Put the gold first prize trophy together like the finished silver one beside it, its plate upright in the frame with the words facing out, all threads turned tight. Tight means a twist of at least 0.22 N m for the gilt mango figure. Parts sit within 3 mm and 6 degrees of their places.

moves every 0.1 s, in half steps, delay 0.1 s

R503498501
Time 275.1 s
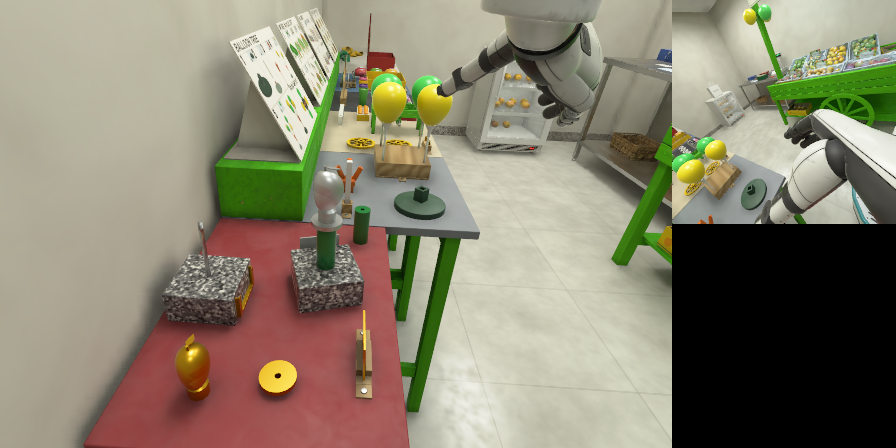C531 R561529400484559579598500520137t521485675i530648677m506649678r482650673l460647646e633456318

B502497502
B508491509
B517482518
B525473526
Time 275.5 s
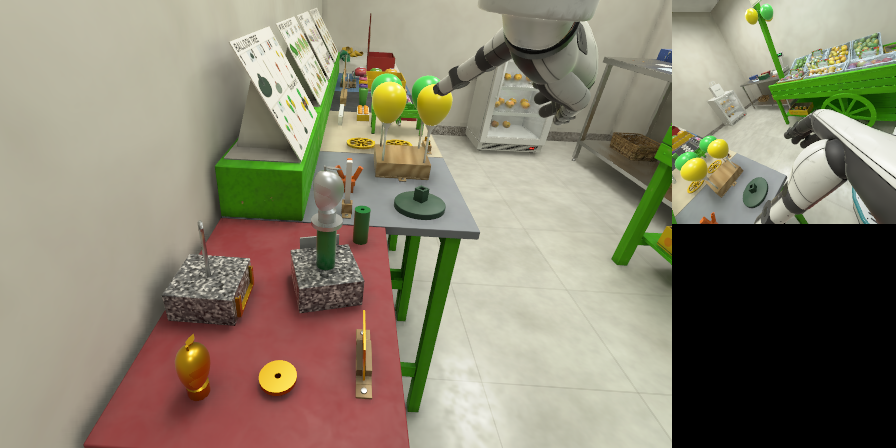C531 R559528400482558579598500522137t521485675i530648677m506649678r482650673l460647646e633456320

B531465532
B537460538
B541457542
B543454545
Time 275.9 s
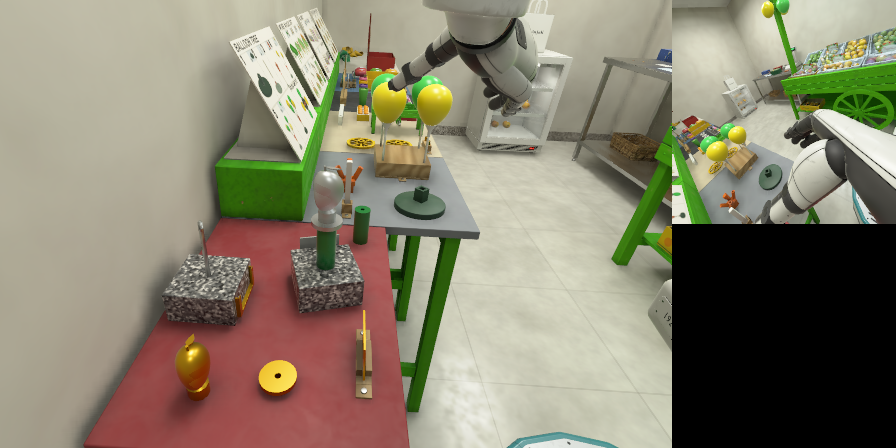C531 R541529408474559577595500532137t521485675i530648677m506649678r482650673l460647646e624456334

B543454545
R501500502 B542456543
B539459540
B534464536
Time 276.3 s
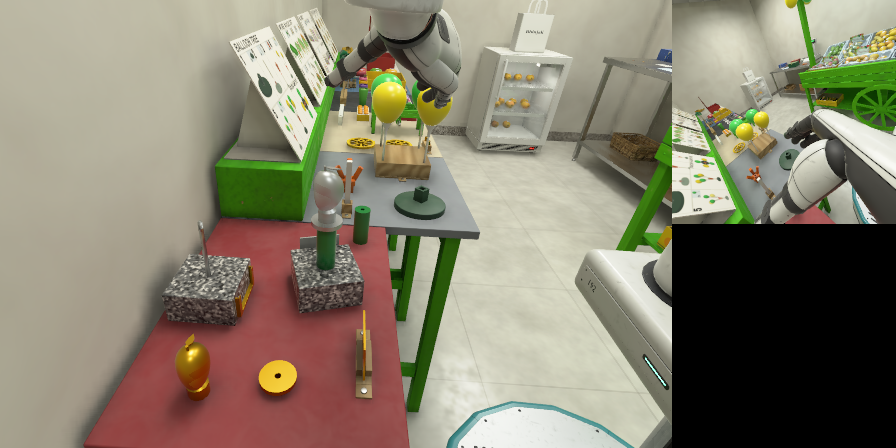C531 R516529414464559573590500544137t521484675i530648677m506649678r482650673l460647646e608456351

B528470530
B519478521
B512486513
hold
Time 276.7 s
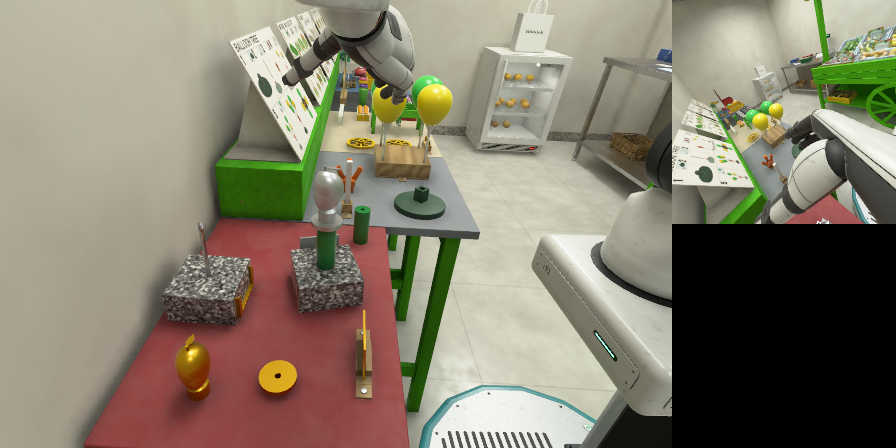C531 R501529416459559570586500551137t521484675i530648677m506649678r482650673l460647646e597456362

hold
R503498497
hold
hold
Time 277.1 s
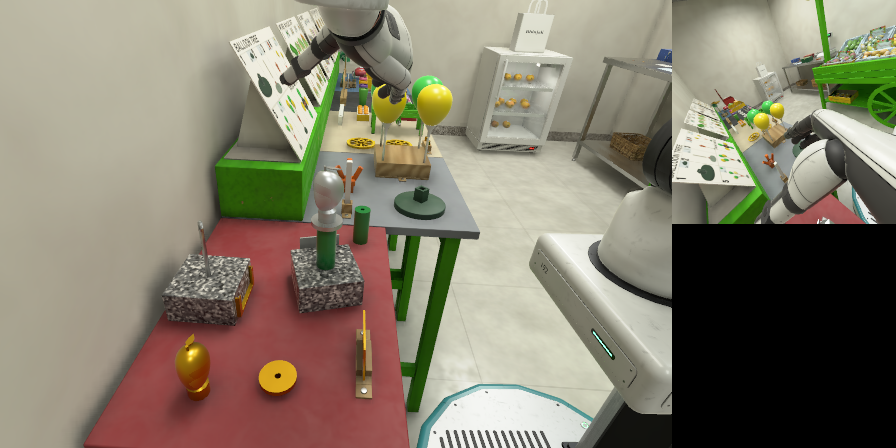C531 R501529415458559569586500551137t521484675i530648677m506649678r482650673l460647646e596456363

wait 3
Ri501500500r500495501
Ri502500500m501500500r500467498l502482507
Ri503500500m502500500r502420471l506440504
Rm503500500r503419436l510414471
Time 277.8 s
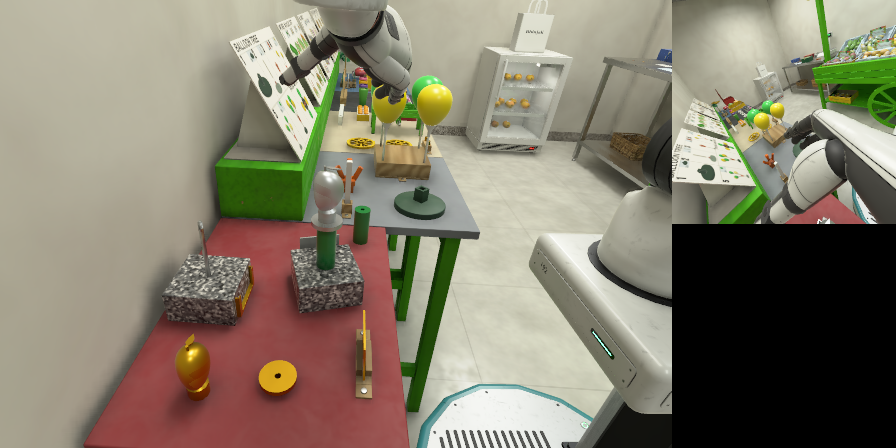C531 R501529415458559569586500551137t521485675i531648677m506649678r482637674l461642648e596456363

Rr502453429l507435435
Rr501488460l503474442
Rr501499489l500500473
Rr501500497l501500495
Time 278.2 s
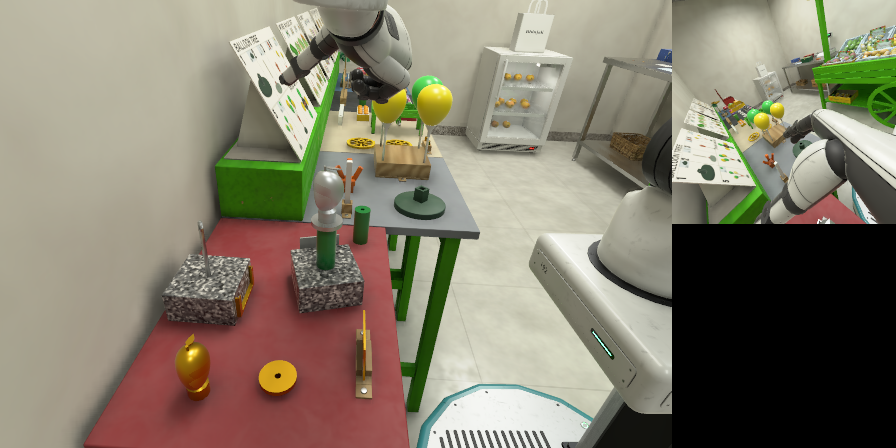C531 R501529415458559569586500551137t521484675i533648677m509649678r485557600l469554594e596456363

R503502497499496498500t500504501i501493501m500496500r501501494l501501496
R508510483502488491500t500509501i501488501m500491500r500501495
R516520465504478484500t500511501i500487500m500488500l500501497
R520532449505470478500t500513500i500489500m500488500
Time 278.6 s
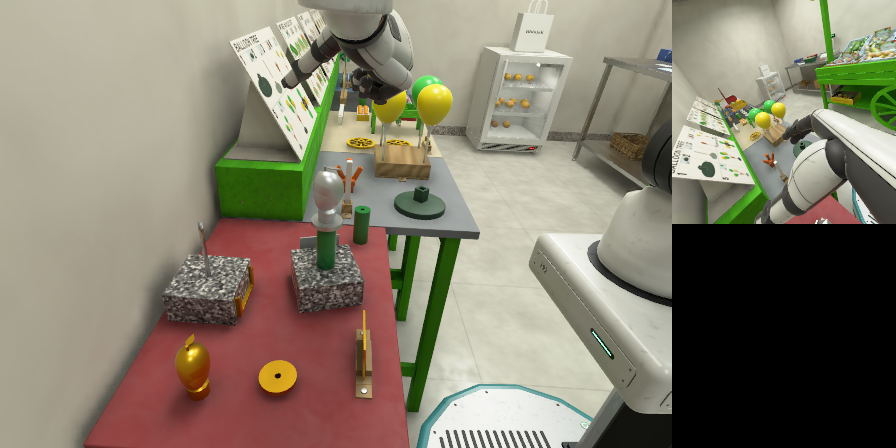C531 R501530414457560568584497555132t522489676i534640678m509645678r486557595l470555586e597455362

R522538441506464474500t500512500i500488500m500488500
R521542439507460471500t500512500i500487500m500488500
R519542439507460471500t500513500i500488500m500488500
R518544442507460471500t500512500i500488500m500488500
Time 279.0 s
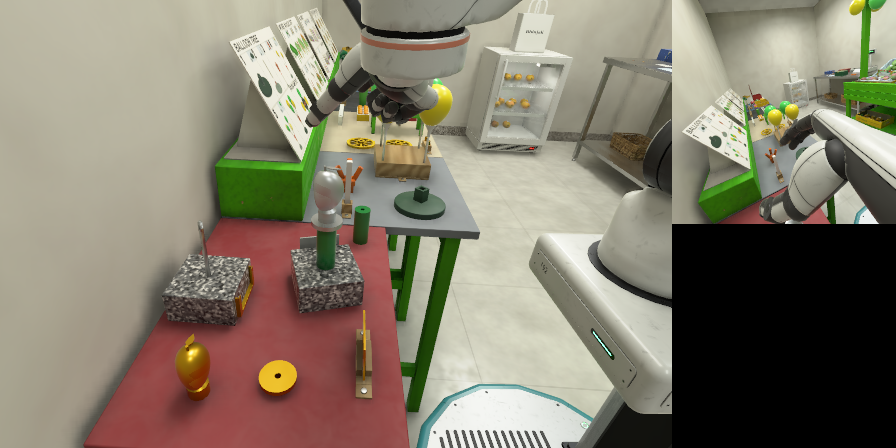C531 R505538401452565559564480574100t522505677i534624678m509628678r486557594l470556585e603454361

R516542444507460471500t500511500i500488500m500488500
R515544446507460471500t500510500i500488500m500488500
R513544447507460471500t500510500i500488500m500488500
R511542447507460471500t500509500i500488500m500488500
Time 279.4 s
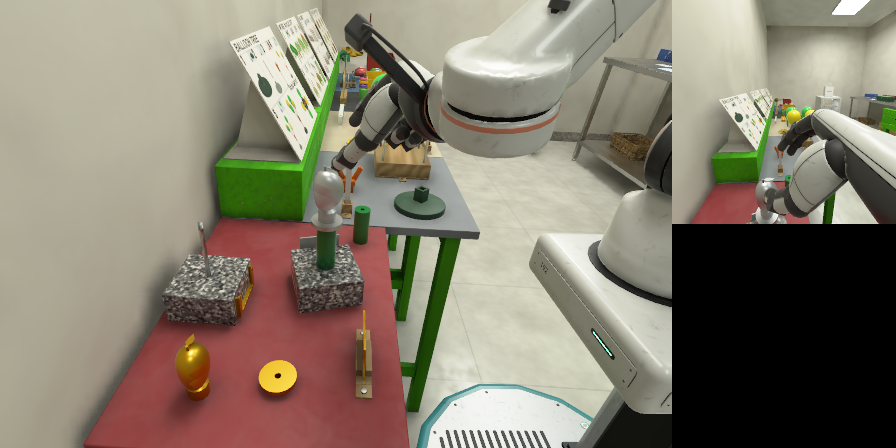C531 R509548387451572549533463587069t522520677i534608678m509612678r486557594l470556585e608453360

R511544447509460471500t500509500i500488500m500488500
R510544450509460471500t500510500i500493500m500488500
R508546450509460471500t500510500i500494500m500489500
R508546450509460471500t500510500m500495500
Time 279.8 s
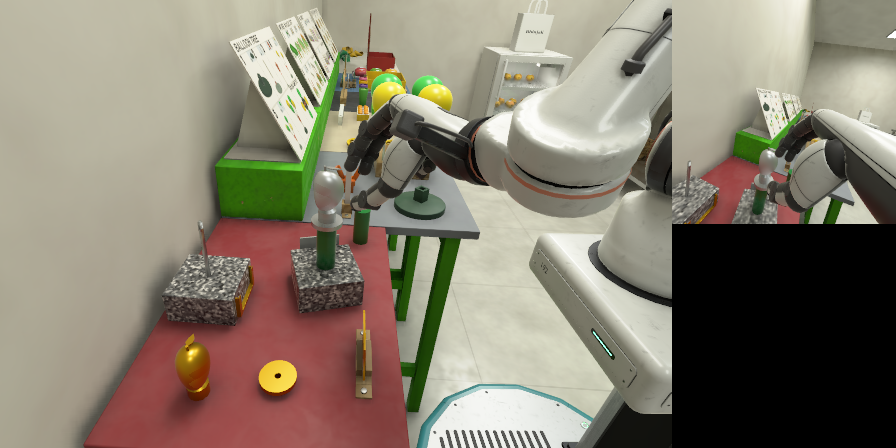C531 R511559375454579541497453588042t522532677i534593678m509596678r486557594l470556585e610453359

R508548450509460471500t500503499i500496499m500498499r500500499
R506546453509462471500t500499500i500499500m500499500
R505546455511462470500t500503500
R502548454511460470500t500508498i499497499m500497499r500500499l500500499
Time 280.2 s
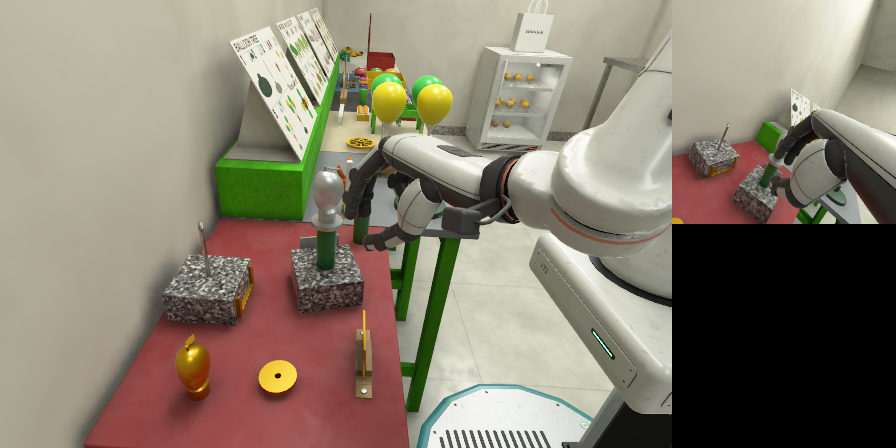C531 R513570364461585535461450577030t522539676i534589678m509590678r486557594l470556585e610453357

R503548456509462471500t500501500i499500500m501500500
R503548458508462469500t500499500i500501500m501500500r500500501l501500500
R503546462508462469500t500506499i500497499m500497499r500501499l501500499
R503544464508462469500t501515496i500493498m499493497r500500496l501501496
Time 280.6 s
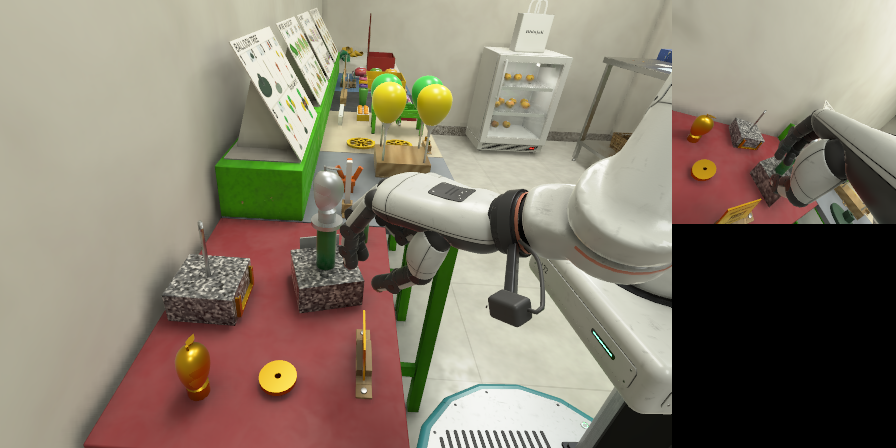C531 R514581354472590534430456557026t522542676i533589678m509589678r486557593l470556584e607454355

R502544467506462467500t500498501i500502501m500501501r500500499l500500499
R499542473506462467500t499494503m500504502r500500502l500499502
R499540482504462468500t499492503i501505501r500500503l500500503
R499536488503462470500l500500502
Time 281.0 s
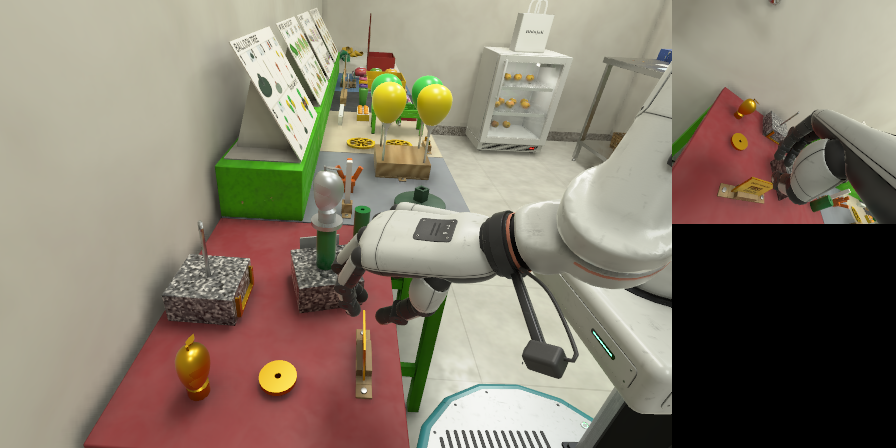C531 R515591346485592535409473531022t522545676i533589678m509588678r486557592l470556583e605454354

R498528494502466475500
R498520499501474479500
R498512501498482486500
R499504502
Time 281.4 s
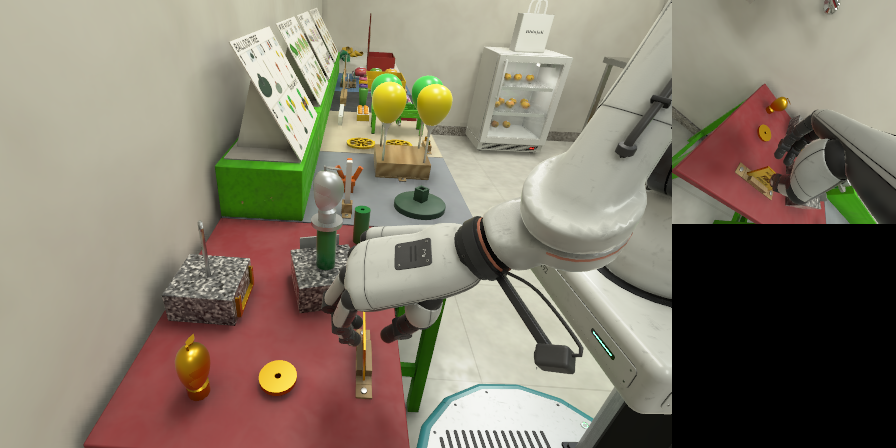C531 R516599344495593536400493506025t521543677i534590678m509589678r486557594l469556585e603454355

hold
hold
hold
hold
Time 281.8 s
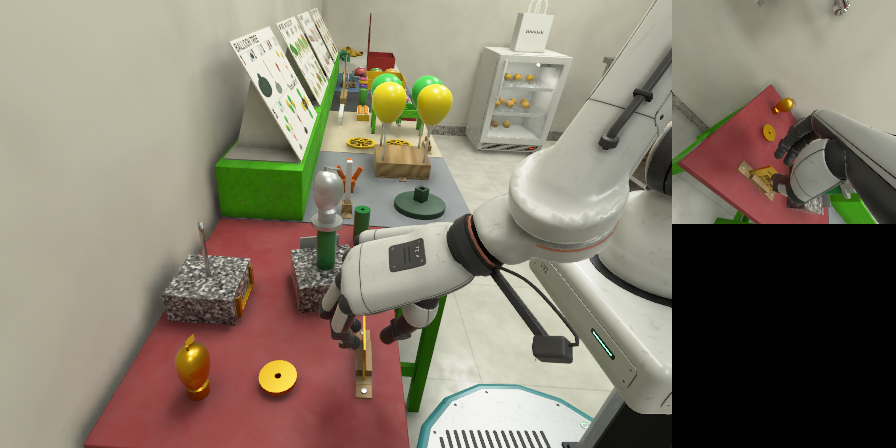C531 R516600344497594535400495502025t521543677i534590678m509589678r486557594l469556585e603454356

hold
hold
R501498502
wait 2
R497512511t500503500m500499500
R492526519t500506500i500496500m500495500
R493532520499500498500t500506500
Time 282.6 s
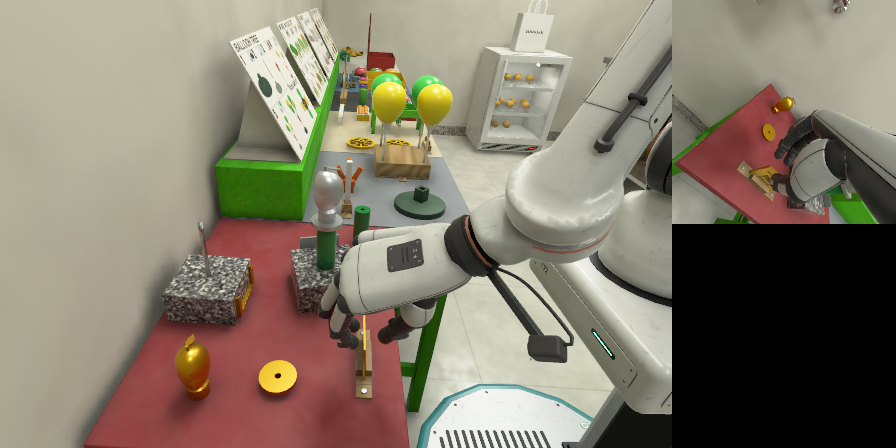C531 R515601346497594534400495502023t521545677i534590678m509589678r486557594l469556585e603454355

R496528516t500506500i500496500m500495500
R499522513t500505500i500495500m500495500
R500514508t500505500m500495500
R501506504t500505500i500495500m500494500
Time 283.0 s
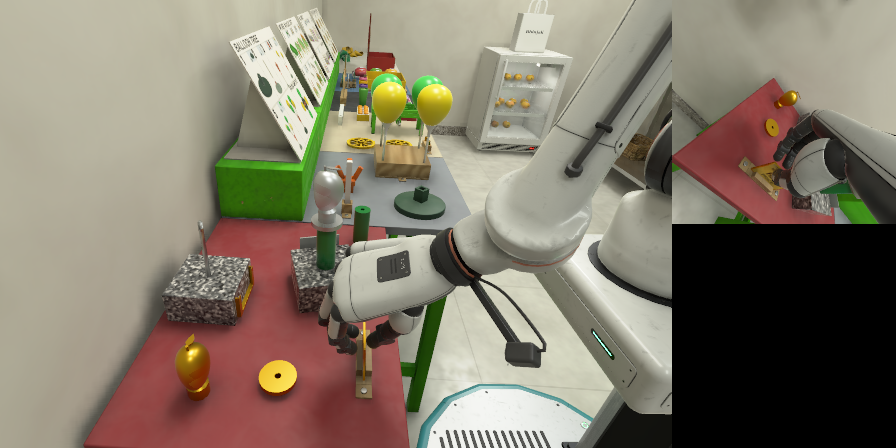C531 R514607349498594534400497502009t521552677i534583678m509582678r486557594l469556585e596456354

Rt500505500i500495500m500495500
Rt500505500i500495500m500494500
Rt500501499i499495500m500500499
Rt500503499m500498499
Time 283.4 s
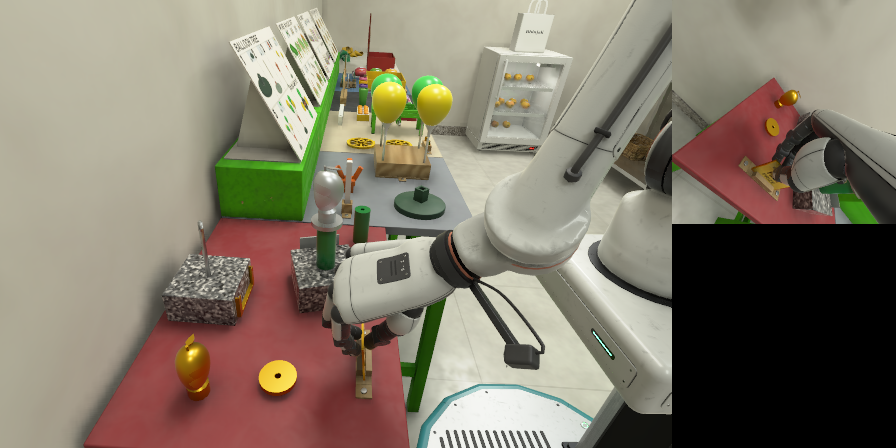C531 R514608349497594534400496502000t521556678i534578678m509577679r486557594l469556585e595457353

Rt500508497i499499499m500496498r500500499l501500499
Rt501513496i499497498m499493497r500500496l501500496
Rt501516495i499495498m499492497
Rr500500496l501501496
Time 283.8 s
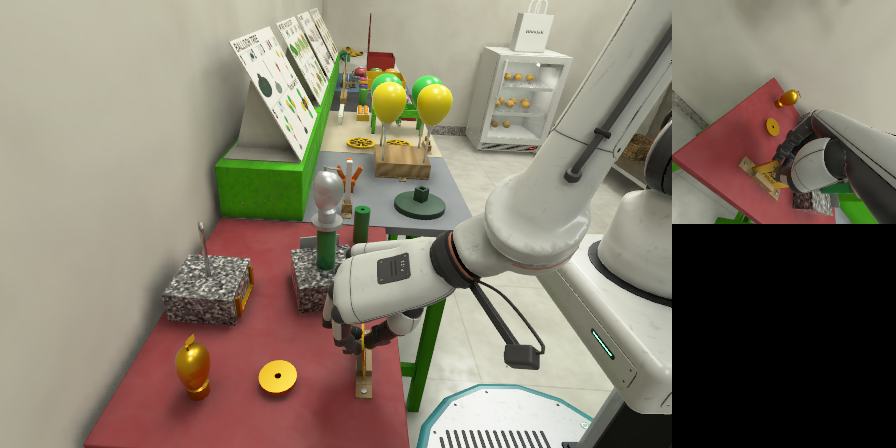C531 R514608349497594534400496502000t521557677i533577678m509577678r486557591l470556582e595457353

Ri499495498r500500496l501501496
R501494502r500500496
R499472502500498500500r500501496l500501497
R493450504501496502500m500492496r500501496l500501497
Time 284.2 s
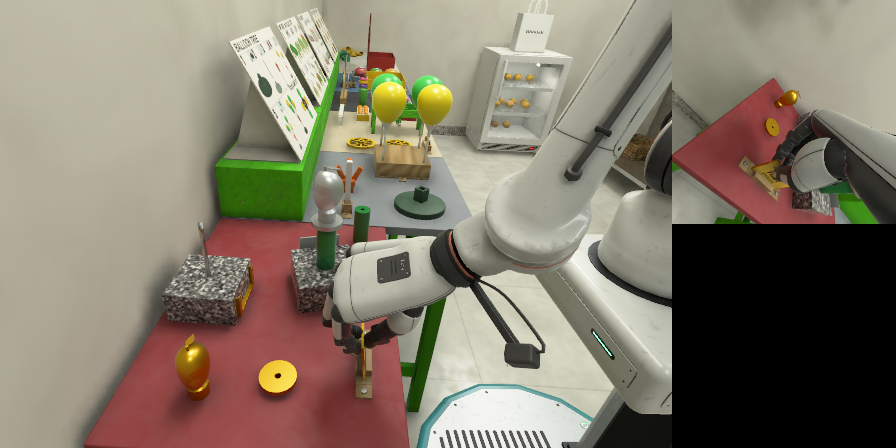C531 R514607349497594534400496502000t521557677i534577678m509577679r486557586l470557578e596457353

R465442515499496504500
R432448526499496504500r499501497l500501497
R407460532
R402474536501500502500r499502498l500501498
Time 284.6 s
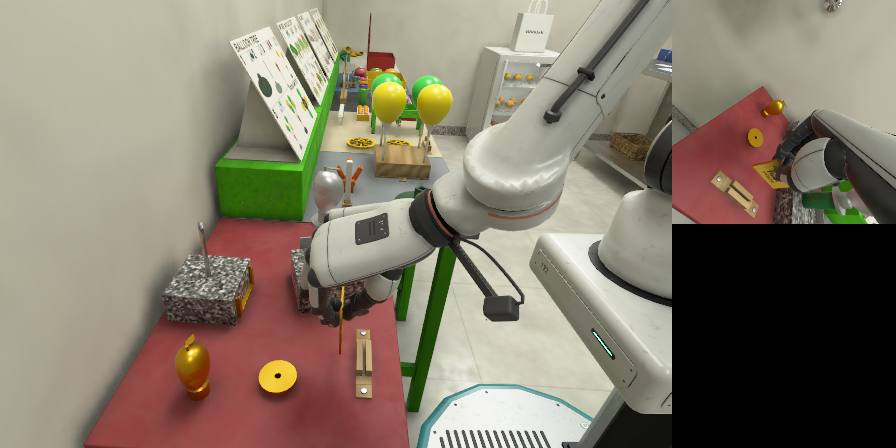C531 R503596352494594534400494499000t521557677i534577678m510576678r486558582l470558574e602454358

R401480542501502504500
R405480549500502506500
R412482560500504506500r500502499
R421484570502504506500
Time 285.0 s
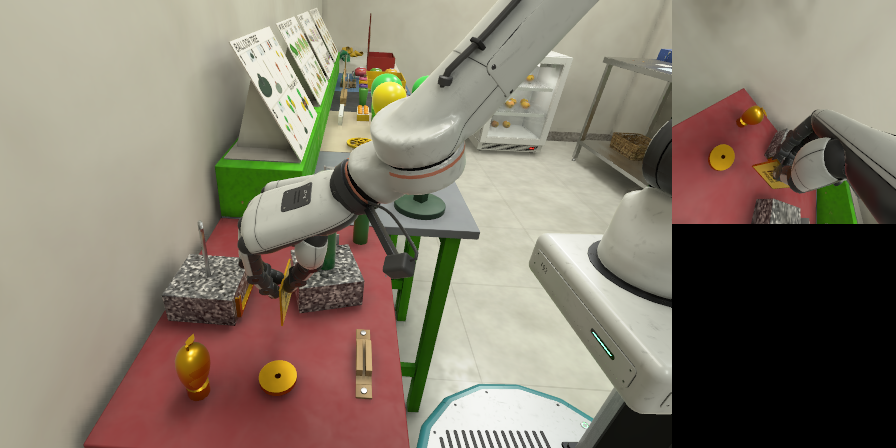C531 R482592362493594533400493500000t522557677i534577678m510576678r486559580l469559573e592457359

R427488577502504506500
R437494574502506506500
R453506558501504504500
R469514539500500500500
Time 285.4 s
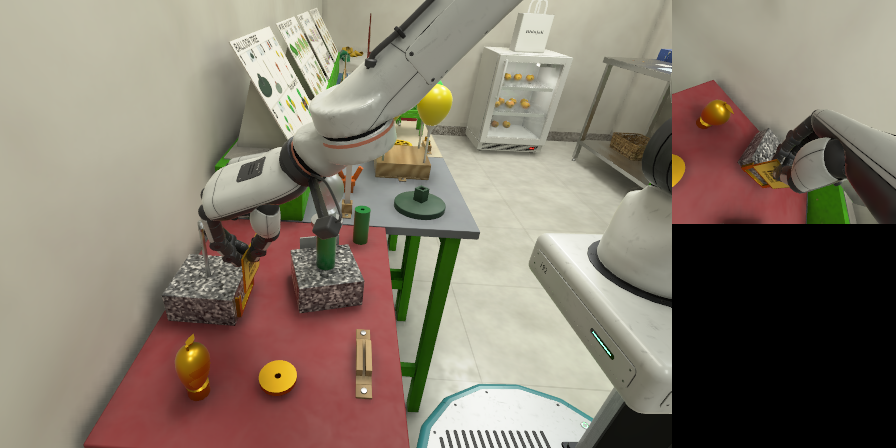C531 R466591377493594534400491504000t522557677i534577678m510576678r486561580l469559573e582461363

R486512518
R497502505502500501500
hold
hold
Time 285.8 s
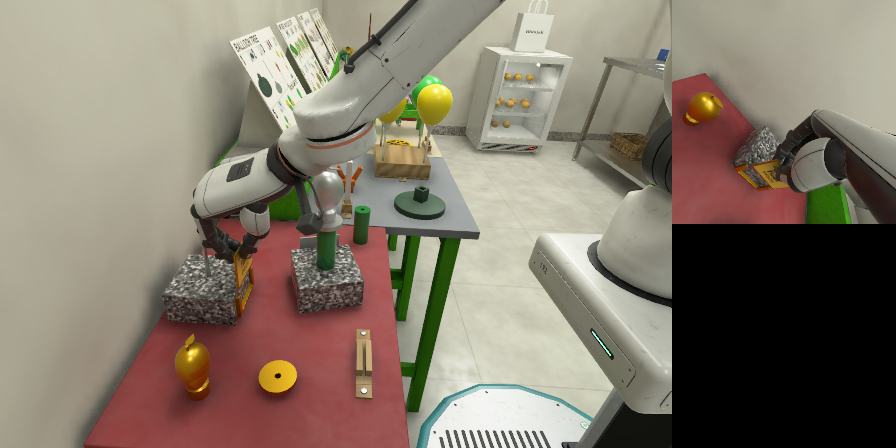C531 R463593381494594535400492504000t522557677i534577678m510576678r486561580l469559573e577464365

R501498502501500502500
hold
R502500499500498500500
R499504498504492499500
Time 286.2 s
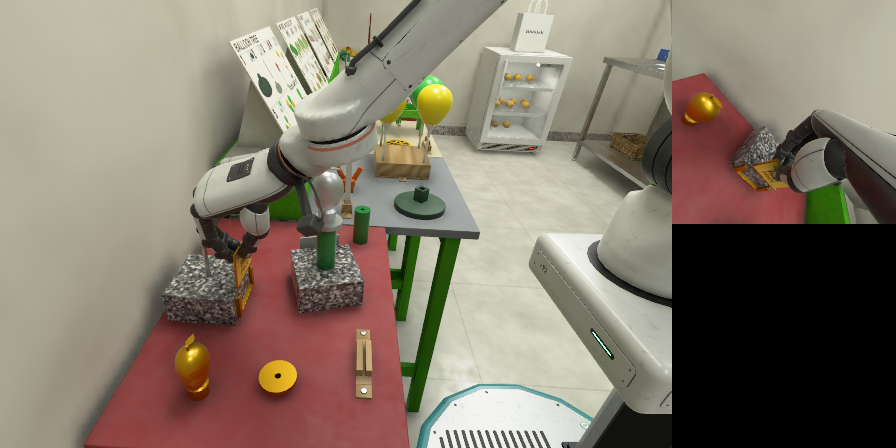C531 R463593381493593535400491504000t522557677i534577678m510576678r486561580l469559573e577463365

R499506498504492499500
R499506498
R500506500
R498506501
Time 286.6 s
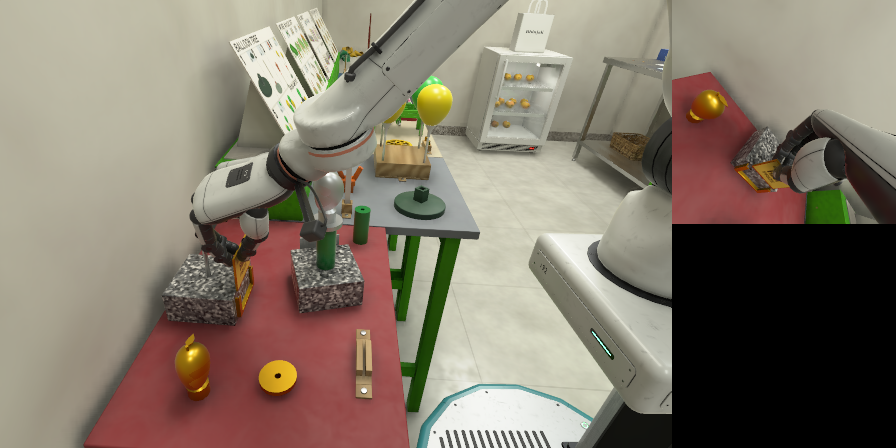C531 R462594381492593536400492499000t522557677i534577678m510576678r486561580l469559573e577464365

R498506501
R501506502
R502508501
R502508501
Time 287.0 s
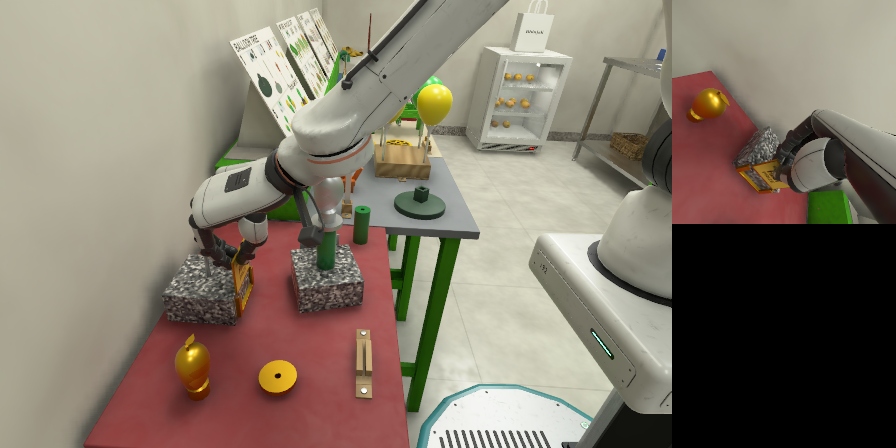C531 R462596381492593536400492500000t522557677i534577678m510576678r486561580l469559573e575465365

R502510499
R502510499
R502510501
R502508501
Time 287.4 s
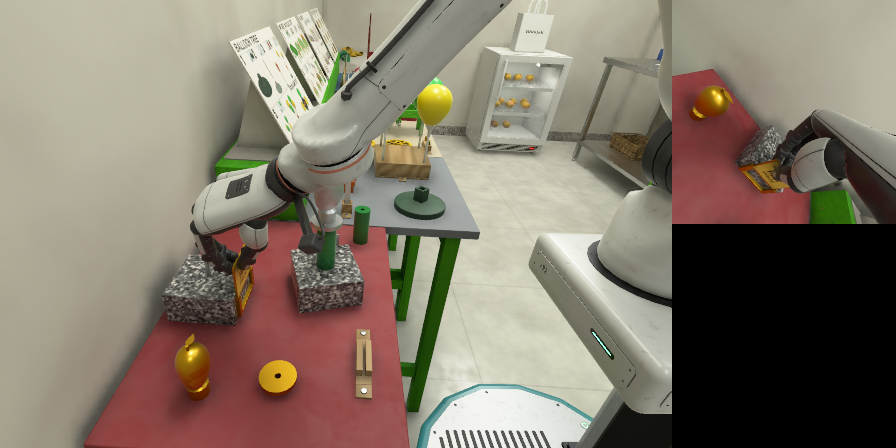C531 R462599380492593536400492500000t522557677i534577678m510576678r486561580l469559573e574466365

R502510501
R502510499
R502508499
R502508499
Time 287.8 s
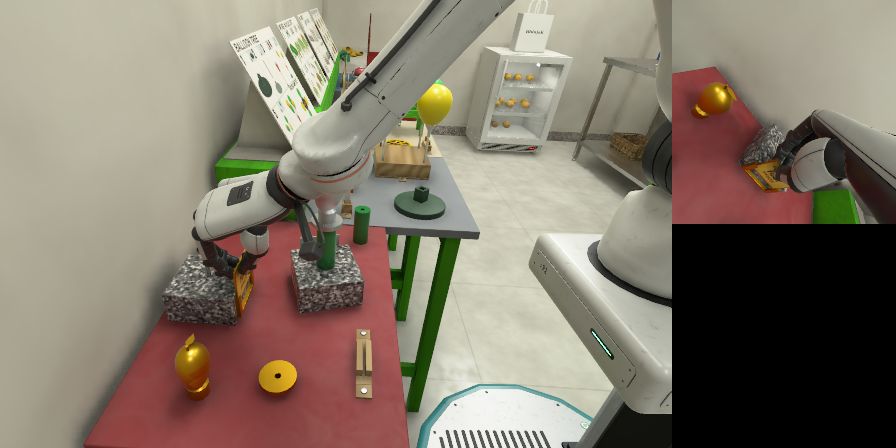C531 R462602381492593536400492500000t522557677i534577678m510576678r486561580l469559573e572467365

R502510501
R502510501
R502508501
R501508502
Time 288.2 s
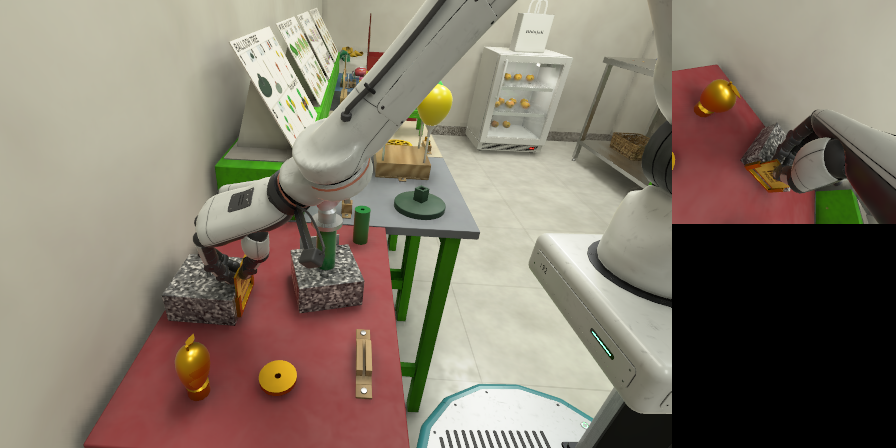C531 R462604381492593536400492500000t522557677i534577678m510576678r486561580l469559573e571468364

R500508500
R502506499
hold
hold
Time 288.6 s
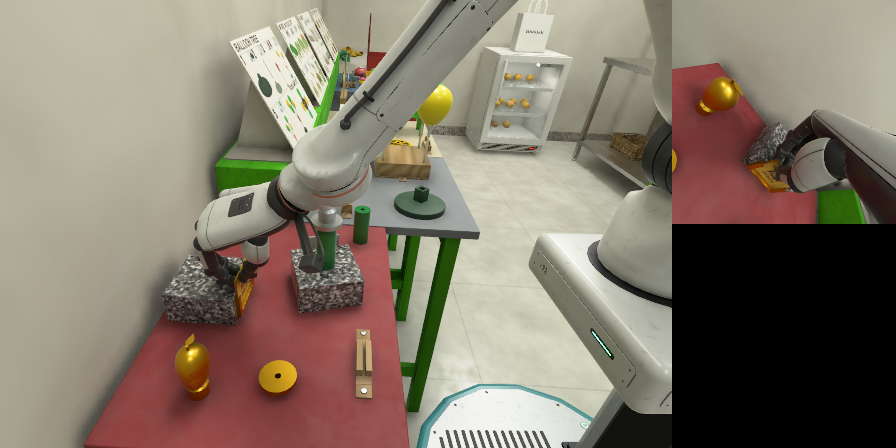C531 R462606380492593536400492499000t522557677i534577678m510576678r486561580l469559573e569469364

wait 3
Rt500513496
hold
hold
Rt500508498i499497499m499495498
Rt500501500i500499500m500499500
Rt500499500i500501500m500501500
Rt500499500i500502500m500502500
Rt500498499m500502499
R504496499i500503500m500503500
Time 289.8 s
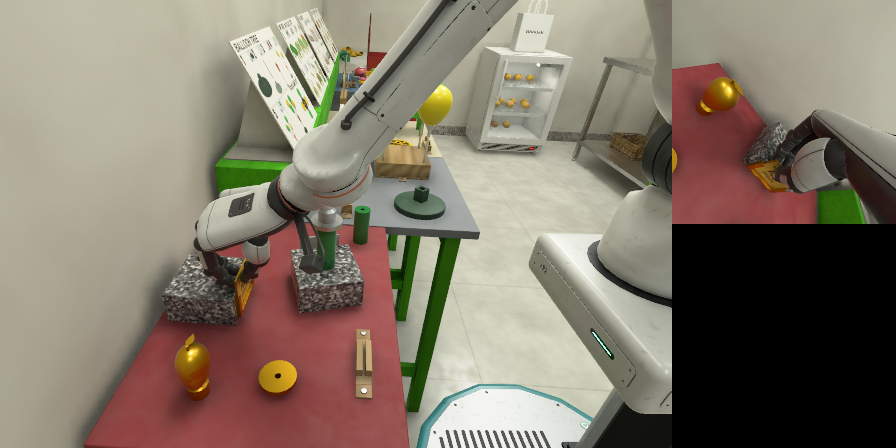C531 R462606380492593536400492499002t521555677i534579678m509578679r486561580l469559573e569469364

R505482495t500493500i500507500m500507500r500499502l500499502
R510466491t500493500i500506500r500495505l501496504
R530464503i500503500r500497508l501498507
R554470515r500499505l501499504
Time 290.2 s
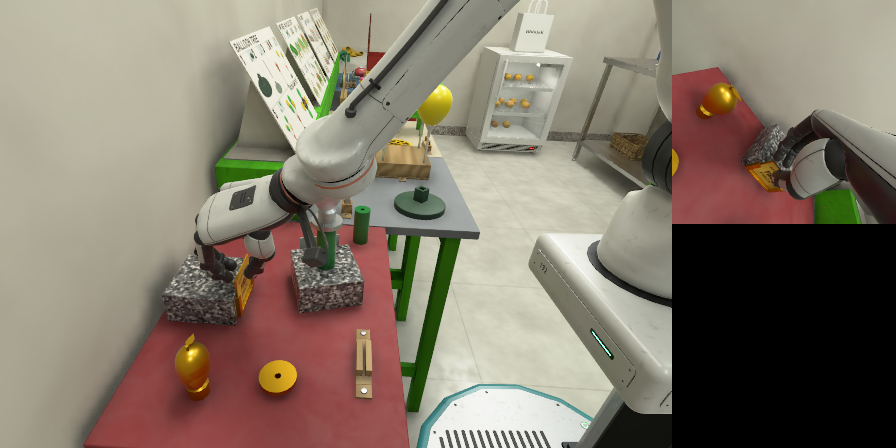C531 R464601379492593536400491499016t521549677i534586678m509585679r486557584l469556576e572467364

R564478523r500500503l500500503
R562484525499502498500r500500503l500500502
R551490520l500500502
R537492513501500498500m499500499r500500503l501500502
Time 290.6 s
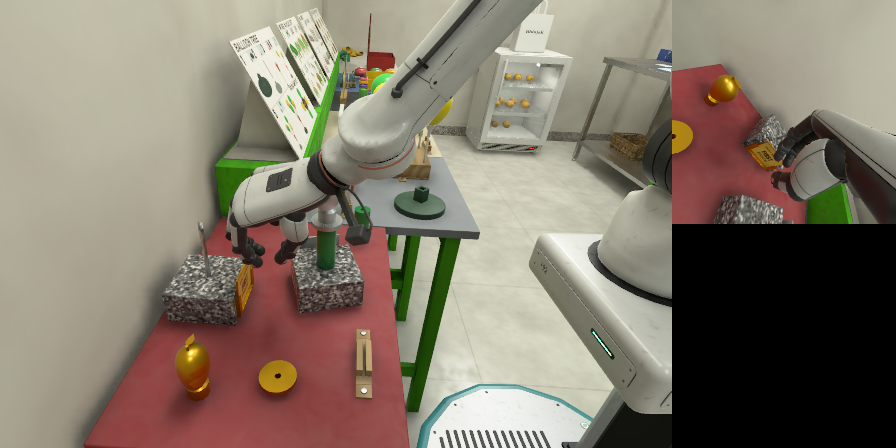C531 R476597384492593536400491500017t521548677i534585678m509585679r486557589l469556581e583461366

R520494507r500500503l501500502
R507498504r500500503l501500503
hold
hold
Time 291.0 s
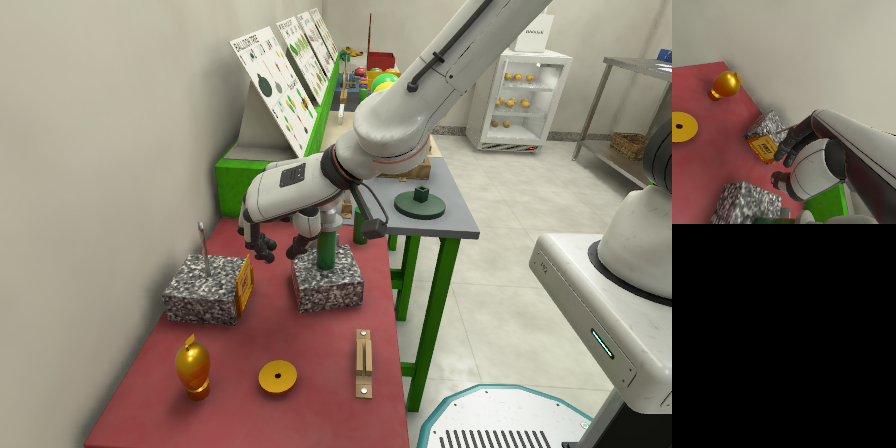C531 R480596385492593536400492500017t521548677i534585678m509585678r486557593l470556584e587459366

hold
Rt500494502i500509503m500496497
Rt499475504i498530505m499481479
Rt500459502i495547501m499475454
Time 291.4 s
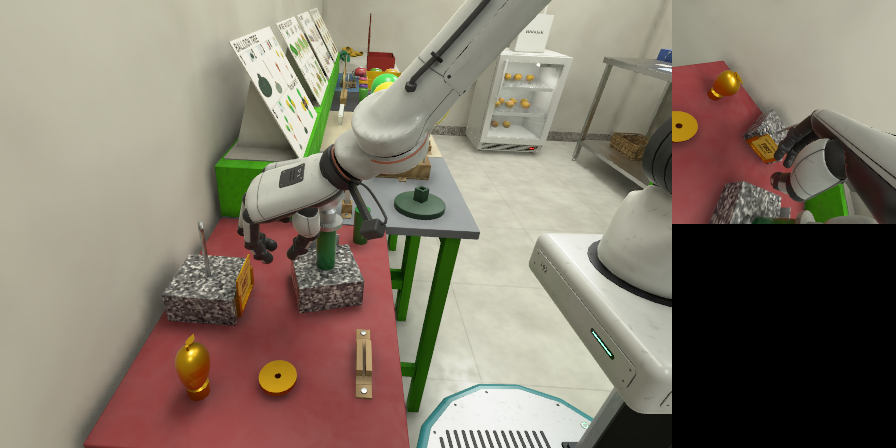C531 R480596385493593537400492500022t521543678i534592680m509582675r486557593l470556584e587459366

Rt500448497i490547496m499486443
Rt501462495i491532494m501498456
Ri493514496m502501478
Rt500493498i497504498m501500492
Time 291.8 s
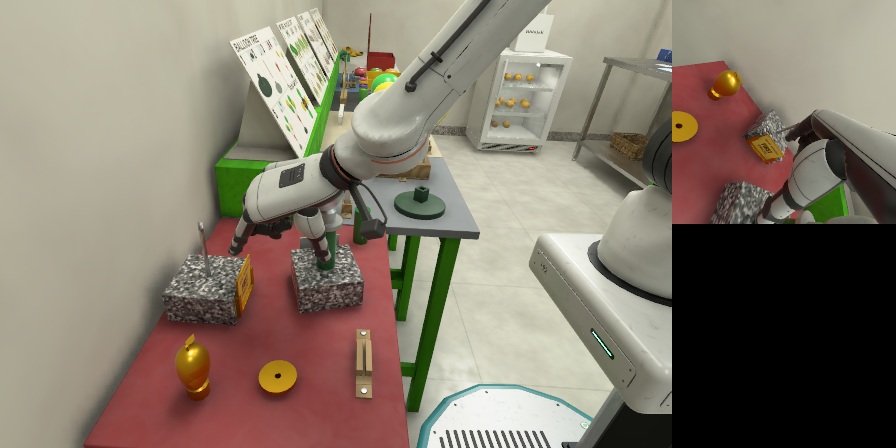C531 R480596385493593537400492500095t521488676i523646677m508562610r486557593l470556584e587459366

Rt500498499
R504498499500498500500t500503501i500498501
R513496486501488496500t500509501i500495500
R528494472504478491500t500514501i500490500
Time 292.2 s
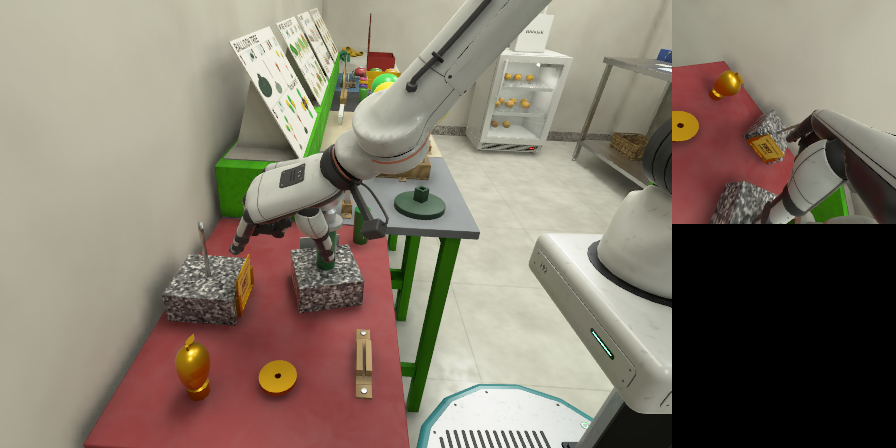C531 R480596385493593537400493498095t522487676i521644678m509562606r486557594l470556584e587459366

R549494456507468488500t500513500i500488500
R571500446506462484500t500511500i500488500
R584506451506462482500t500512500i500488500
R589516462504464482500t500513500i500488500
